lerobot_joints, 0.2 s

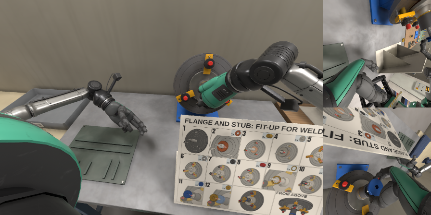R joints 74 24 -66 106 63 -73 -96, 502 73 262, 86 28 -43, -51 49 -70, 47, tips 15 16 124, 24 78 125, 6 79 125, -10 42 56, -22 42 51. L joints -6 74 -6 96 136 -83 41, 324 276 163, -48 -88 6, -46 31 83, 75, tips 15 -2 124, 23 -92 126, 6 -91 125, -10 -40 66, -22 -39 60. Torso joints 340. Base. Head 28 40. Camera 93 40 538, 65 36 -67, 47 -88 -2
{"right_j1.pos": 73.8, "right_j2.pos": 24.1, "right_j3.pos": -65.5, "right_j4.pos": 106.5, "right_j5.pos": 62.9, "right_j6.pos": -73.0, "right_j7.pos": -96.1, "right_grip.pos": 49, "right_thumb_x.pos": 15.4, "right_thumb_y.pos": 16.3, "right_thumb_z.pos": 124.2, "right_index_x.pos": 24.2, "right_index_y.pos": 78.1, "right_index_z.pos": 125.4, "right_middle_x.pos": 6.3, "right_middle_y.pos": 79.1, "right_middle_z.pos": 125.3, "right_ring_x.pos": -10.4, "right_ring_y.pos": 41.9, "right_ring_z.pos": 56.3, "right_little_x.pos": -21.8, "right_little_y.pos": 41.9, "right_little_z.pos": 51.1, "left_j1.pos": -6.1, "left_j2.pos": 73.9, "left_j3.pos": -6.1, "left_j4.pos": 96.4, "left_j5.pos": 136.1, "left_j6.pos": -83.4, "left_j7.pos": 41.4, "left_grip.pos": 78, "left_thumb_x.pos": 15.1, "left_thumb_y.pos": -1.9, "left_thumb_z.pos": 124.4, "left_index_x.pos": 23.4, "left_index_y.pos": -91.6, "left_index_z.pos": 125.8, "left_middle_x.pos": 6.4, "left_middle_y.pos": -91.5, "left_middle_z.pos": 125.2, "left_ring_x.pos": -10.0, "left_ring_y.pos": -39.9, "left_ring_z.pos": 65.9, "left_little_x.pos": -21.7, "left_little_y.pos": -38.7, "left_little_z.pos": 59.8, "t1.pos": 340.1, "forward.pos": 0.0, "left.pos": 0.0, "turn_left.pos": 0.0, "pan.pos": 28.1, "tilt.pos": 40.1}

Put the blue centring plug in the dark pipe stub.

{"right_j1.pos": 73.8, "right_j2.pos": 23.7, "right_j3.pos": -65.7, "right_j4.pos": 105.6, "right_j5.pos": 62.8, "right_j6.pos": -72.7, "right_j7.pos": -96.5, "right_grip.pos": 34, "right_thumb_x.pos": 17.3, "right_thumb_y.pos": 42.0, "right_thumb_z.pos": 118.2, "right_index_x.pos": 22.9, "right_index_y.pos": 64.7, "right_index_z.pos": 123.3, "right_middle_x.pos": 6.1, "right_middle_y.pos": 65.4, "right_middle_z.pos": 122.1, "right_ring_x.pos": -10.1, "right_ring_y.pos": 41.7, "right_ring_z.pos": 56.6, "right_little_x.pos": -21.4, "right_little_y.pos": 41.9, "right_little_z.pos": 51.0, "left_j1.pos": -6.2, "left_j2.pos": 73.9, "left_j3.pos": -6.1, "left_j4.pos": 96.4, "left_j5.pos": 136.2, "left_j6.pos": -83.4, "left_j7.pos": 41.4, "left_grip.pos": 78, "left_thumb_x.pos": 15.2, "left_thumb_y.pos": -2.5, "left_thumb_z.pos": 124.3, "left_index_x.pos": 23.4, "left_index_y.pos": -91.5, "left_index_z.pos": 125.8, "left_middle_x.pos": 6.4, "left_middle_y.pos": -91.6, "left_middle_z.pos": 125.2, "left_ring_x.pos": -10.0, "left_ring_y.pos": -40.0, "left_ring_z.pos": 66.1, "left_little_x.pos": -21.3, "left_little_y.pos": -39.2, "left_little_z.pos": 59.5, "t1.pos": 340.1, "forward.pos": 0.1, "left.pos": 0.0, "turn_left.pos": 0.0, "pan.pos": 28.1, "tilt.pos": 40.1}
